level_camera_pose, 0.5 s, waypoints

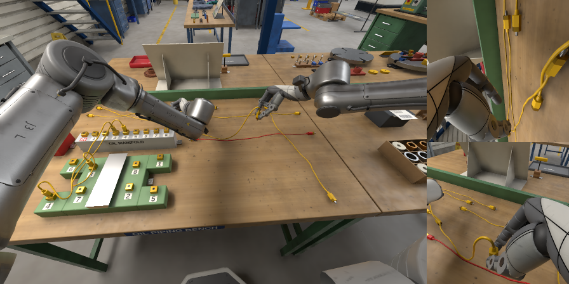R 170 372 504, -50 86 -12, -22 0 97, 2, tips 16 37 134, 17 62 136, 7 49 68, -11 47 60. L -195 462 603, -85 51 9, -10 0 -99, 16, tips 15 -28 134, 17 -73 135, 7 -48 80, -11 -44 71. Base. Head -9 46. Camera 535, 0 72 69, 100 0 0
R543593376450586488478500597002t500500500i500500500m500500500r500500500 L451616401415551509490500401016t500500500i500500500m500500500r500500500 B500500500 E500500

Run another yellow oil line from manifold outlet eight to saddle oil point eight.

R542593376450586488478500597000t495520493i503481492r500499500 L451618401415551510488500401008t500493499i500506499m500500499
